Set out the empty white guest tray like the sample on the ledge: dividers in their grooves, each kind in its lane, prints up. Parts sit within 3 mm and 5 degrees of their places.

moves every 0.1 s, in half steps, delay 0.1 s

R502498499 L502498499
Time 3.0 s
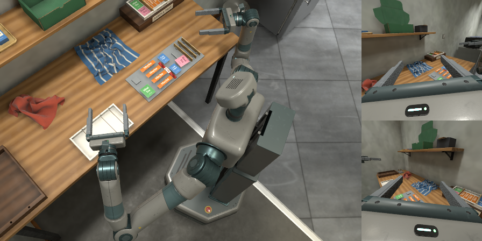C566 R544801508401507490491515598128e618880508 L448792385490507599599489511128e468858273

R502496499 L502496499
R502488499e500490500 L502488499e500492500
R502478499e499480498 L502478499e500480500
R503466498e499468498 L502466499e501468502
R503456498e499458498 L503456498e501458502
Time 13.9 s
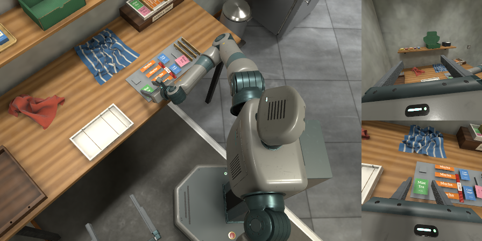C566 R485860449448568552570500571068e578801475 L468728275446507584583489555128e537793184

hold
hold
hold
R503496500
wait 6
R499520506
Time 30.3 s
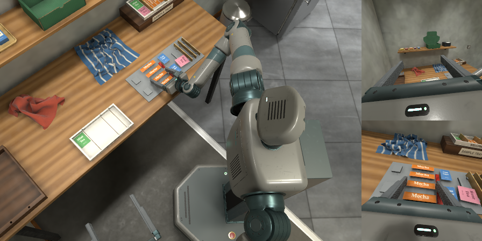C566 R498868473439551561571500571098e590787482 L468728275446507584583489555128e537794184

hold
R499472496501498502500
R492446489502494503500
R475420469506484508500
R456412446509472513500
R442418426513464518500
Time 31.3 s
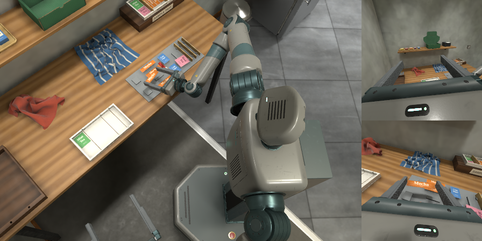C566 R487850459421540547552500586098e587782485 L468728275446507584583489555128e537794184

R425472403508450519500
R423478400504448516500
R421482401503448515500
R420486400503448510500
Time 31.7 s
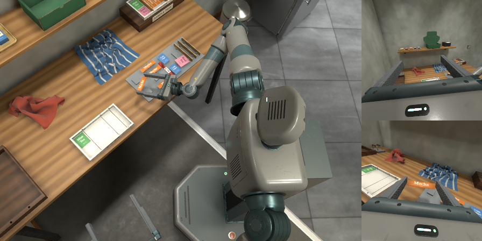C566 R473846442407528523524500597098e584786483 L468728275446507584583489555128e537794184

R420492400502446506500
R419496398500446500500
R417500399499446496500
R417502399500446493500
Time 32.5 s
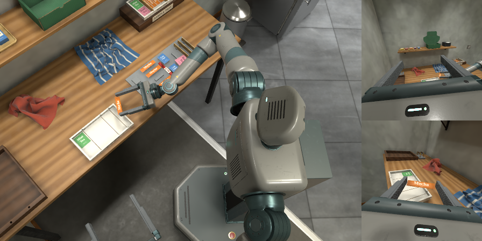C566 R449846413408529473472500596098e570791481 L468728275446508584583489555128e537793184

R442516426507462485500
R448516434507466485500
R451518439507468485500
R452522441509468486500
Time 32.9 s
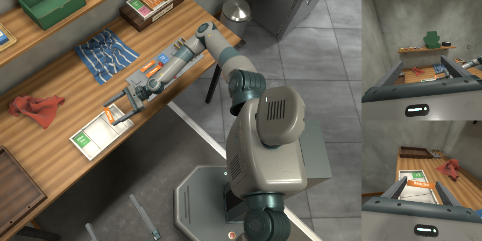C566 R438849399420538454450500587098e550787478 L468728275445508583583489555128e537793184

R453528442509468486500
R455538444509470486500
R456550446512470486500
R463556455511476487500
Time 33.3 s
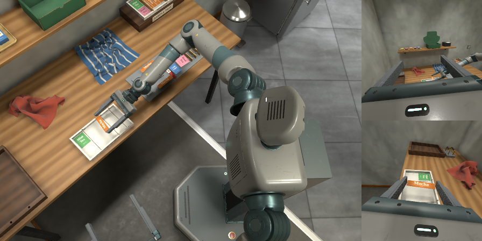C566 R430854390432546443436501577098e532781473 L468728275445507583583489555128e537793184

R473554470509484491500
R488540484505490496500 L504498499
R497524492
hold
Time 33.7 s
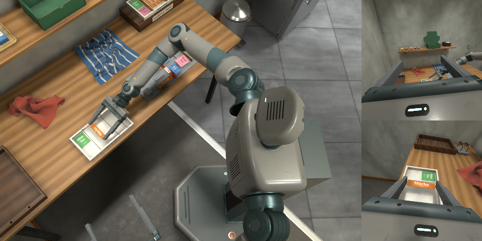C566 R426862385439551439429500571098e525781469 L468728275446507584583489555128e537793184

hold
hold
hold
hold
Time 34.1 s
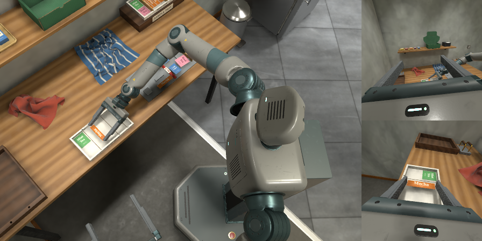C566 R425864385440551439429500570098e524782468 L468728275446507584583489555128e537793184

hold
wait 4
R501512502
R502528503
R502538503
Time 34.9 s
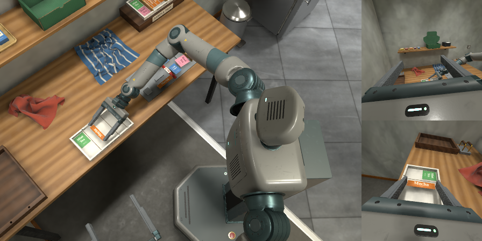C566 R425864385440551439429500570098e524783468 L468728275446507584583489555128e537793184

R501536502
R503526500
R503514500500500500507
hold
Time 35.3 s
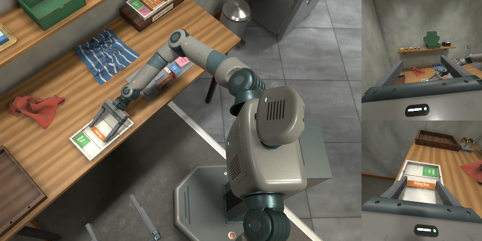C566 R425870385440551439429500570098e525788466 L468728275446507584583489555128e537793184

hold
hold
R502498499
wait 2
R503478500
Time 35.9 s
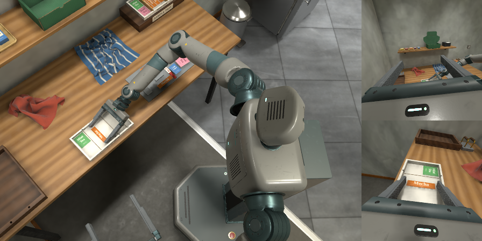C566 R425870385440551439429500570105e525789465 L468728275446507584583489555128e537793184

R504456502502502499500
R514432517503506498500
R531418532504514495500
R555420559507524493500
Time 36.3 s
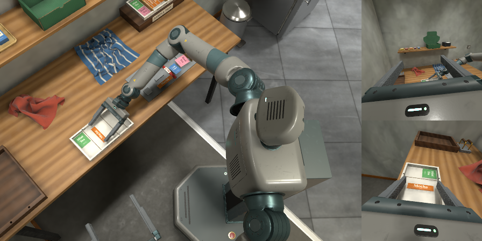C566 R427862387439553441431500572105e525779470 L468728275446507584583489555128e537793184

R573428581507534490463
R589442596508542487500
R594454603509546486500e573424556
R595466601508548484500e578442550
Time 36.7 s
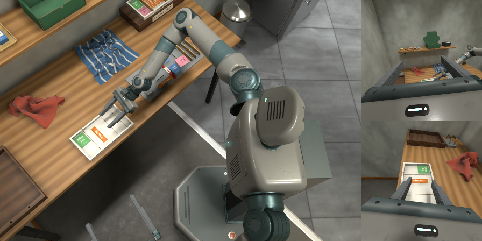C566 R437853398432558454444500583068e530766477 L468728275446507584583489555128e537794184

R591474599507548485500
R589480596505550486500
R584482592505550486500
R580486588503550488500
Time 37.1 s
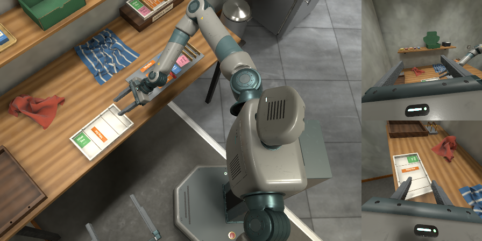C566 R453848416427565478472501596068e546757486 L468728275446507584583489555128e537794184

R578488584502550489500
R573490581501550492500
R571492577501552492500
R567494575500552493500
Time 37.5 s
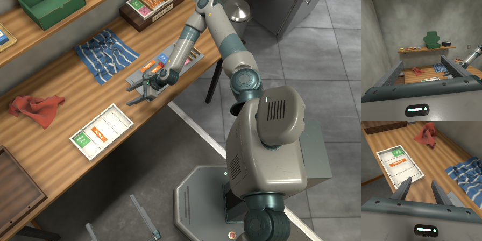C566 R463847428428569496495501600068e552755488 L468728275446507584583489555128e537794184

R564494572501552494500
R562494569501552494500
R562494566499552496500
R560496566499552496500
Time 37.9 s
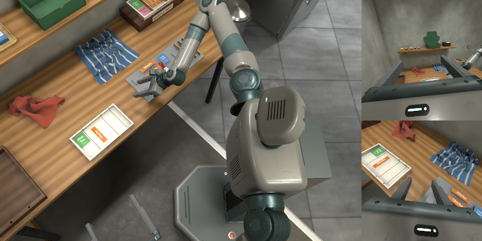C566 R473846439432571516524501597068e557754490 L468728275446507584583489555128e537794184

R560498563500552497500
R556498561500552497500
R555498559500552497500
R554500557499552498500
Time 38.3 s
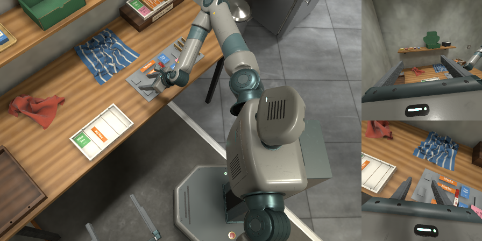C566 R483846450442573536553501585068e558754490 L468728275446507584583489555128e537794184

R554500555499552498500
R553500553500552500500
R553500553502552499500e482504496
R552500551502552499500e482502496
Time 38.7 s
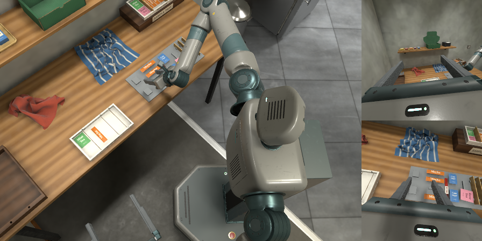C566 R491847459454574550575501567068e557755490 L468728275446507584583489555128e537794184

R549500551502552499500e483500497
R551502550502552499500
R550502548500552500500
R548502547500552500500
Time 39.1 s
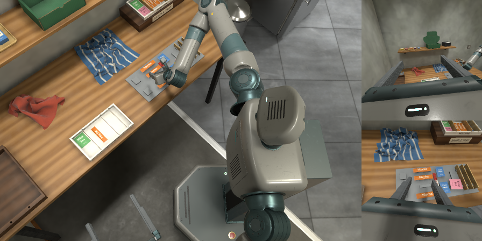C566 R498847467471574561590500543068e556755489 L468728275446507584583489555128e537794184

R548502547500552500500
R547504545502552499500
R546504543502552499500
R548506542503552500500
